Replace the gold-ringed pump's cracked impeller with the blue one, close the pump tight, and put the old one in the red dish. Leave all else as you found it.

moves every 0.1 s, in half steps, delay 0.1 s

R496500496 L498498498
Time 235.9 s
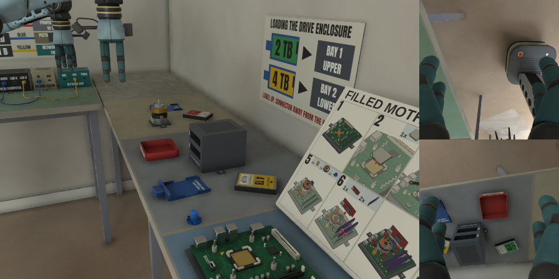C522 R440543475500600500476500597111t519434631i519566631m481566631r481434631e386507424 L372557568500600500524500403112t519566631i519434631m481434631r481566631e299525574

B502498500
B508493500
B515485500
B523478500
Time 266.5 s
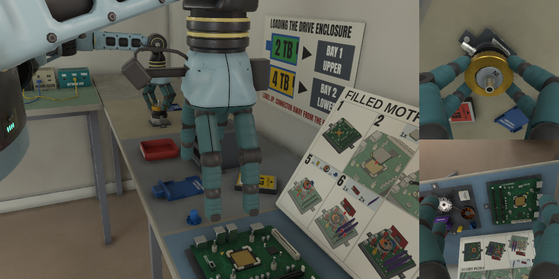C522 R504543335500600500476500597111t519434631i519566631m481566631r481434631e444511292 L457589555500600500412500547040t520527630i519471631m481472631r481528631e384529530

L494432502500526500500i501542479m501542479r501458479
L486424505500528500500i501542479m501542479r501458479
L463438518500528500500i501542479m501542479r501458479
L436460532500528500500i501542479m501542479r501458479
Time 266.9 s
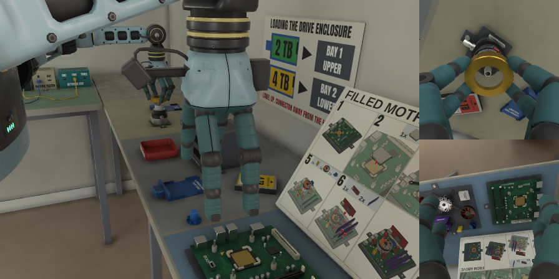C522 R504543335500600500476500597111t519434631i519566631m481566631r481434631e444511292 L457581555500600500417500556040t520527630i519471631m481472631r481528631e384528530

L413486546500528500500i502542479m502542479r502458479
L402510554500528502500i502542479m502542479r502458479
L404540552500528502500i502542479m502542479r502458479
L415566544500528502500t498474491i502542479m502542479r502458479
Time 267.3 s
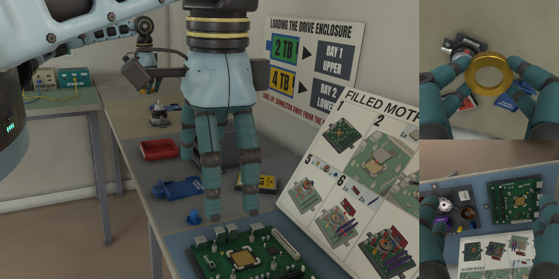C522 R504543335500600500476500597111t519434631i519566631m481566631r481434631e444511292 L446574561501600500428501570040t520527630i519471631m481472631r481528631e375532530

L442584528502528502500i502542479m502542479r502458479
L467590514502528500500i502542479m502542479r502458479
L488590505502528500500i502542479m502542479r502458479
L494584500500528500500i502542479m502542479r502458479
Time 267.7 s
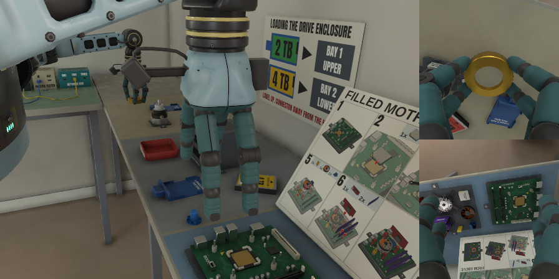C522 R503543335500600500476500597111t519434631i519566631m481566631r481434631e444511292 L433586568500600499441500581040t519527630i519471631m481472631r481528631e367537529

L498566498500528500500i502542479m502542479r502458479
L498548498500526500500i502542479m502542479r502458479
L498526498500518498500i502542479m502542479r502458479
Li502542479m502542479r502458479
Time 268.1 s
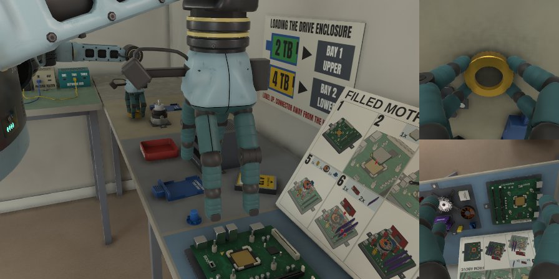C522 R504543335500600500476500597111t519434631i519566631m481566631r481434631e444511292 L432601569500600499458500591040t519527630i519471631m481472631r481528631e367538529

Li502542479m502542479r502458479
Li502542479m502542479r502458479
Li502542479m502542479r502458479
Li502542478m502542479r502458479
Lt499486497i501524493m501523493r501477493
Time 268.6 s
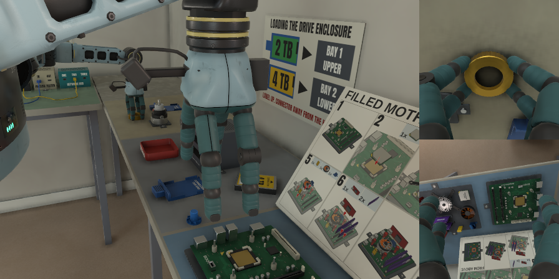C522 R503543335500600500476500597111t519434631i519566631m481566631r481434631e444511292 L432602568500600500461501592040t519527630i519471631m481472631r481528631e367538529

Lt500499500i500500501m500499500r500499500
Lt500502500i500498500m500498500r500502500
Lt500504500i500496500m500496500r500504500
L498482500
L498452500
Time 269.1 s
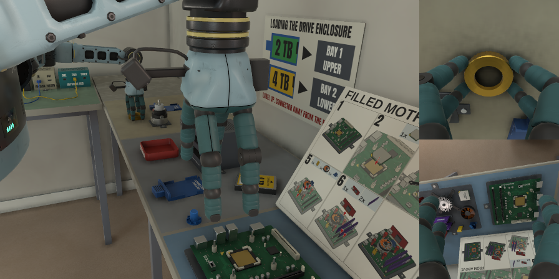C522 R504543335500600500476500597111t519434631i519566631m481566631r481434631e444511292 L432602568500600500461501592046t519530630i519468631m481468631r481531631e367538529

L498422500
L498402498r500501500
L511396493t499501500r500501500
L531396486m500499500
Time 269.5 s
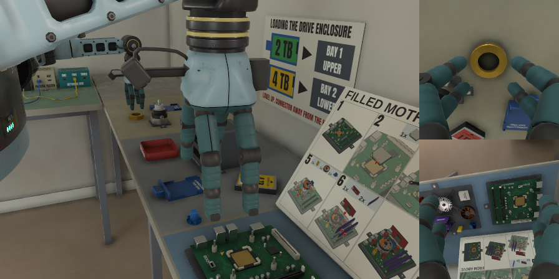C522 R503543335500600500476500597111t519434631i519566631m481566631r481434631e444511292 L432592569501600500461501592049t519532630i519467631m481467631r481532631e366537529

L558412474t499502501r500501500
L587436462i500499500
L607464453e586450504
L614486451
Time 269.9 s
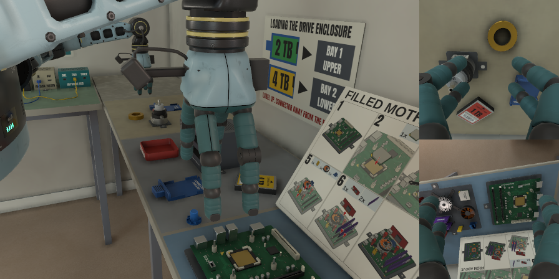C522 R503543335500600500476500597111t519434631i519566631m481566631r481434631e444511292 L443575564500600500461501592052t518534631i519466631m481466631r481533631e374533530

L601512459502500500500
L574544467
L546564479
L521570489
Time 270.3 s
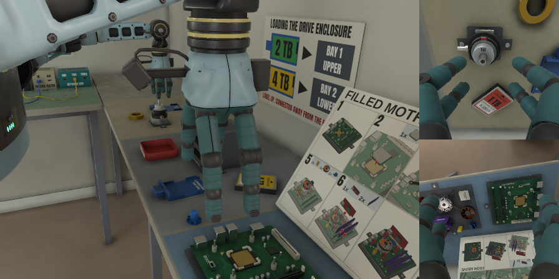C522 R504543335500600500476500597111t519434631i519566631m481566631r481434631e444511292 L459577558499600500461500592052t518534631i519466631m481466631r481533631e388526530

L506556496
L498532498
hold
hold
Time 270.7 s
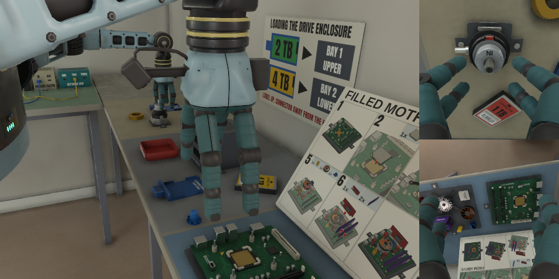C522 R504543335500600500476500597111t519434631i519566631m481566631r481434631e444511292 L462587557500600500461500592052t518534631i519466631m481466631r481533631e390528530

hold
hold
Lt500488500i500512500m500512500r500488500
hold
Lt500487500i500512500m500512500r500488500
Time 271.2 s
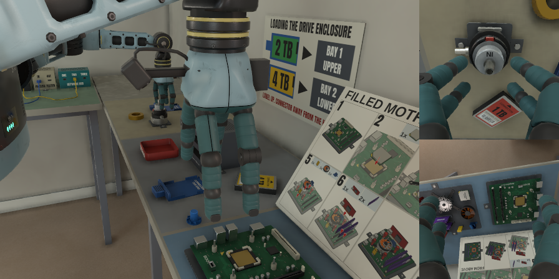C522 R504543335500600500476500597111t519434631i519566631m481566631r481434631e444511292 L461588557500600500461500592043t518529632i519470631m481470631r481529631e390528530

Lt500494500i500509500m500509500r500492500
Lt500495498i500506498m500506498r500495498
Lt500491496i500513495m500511496r500489496
Lt500487494i500520492m500516493r500484493
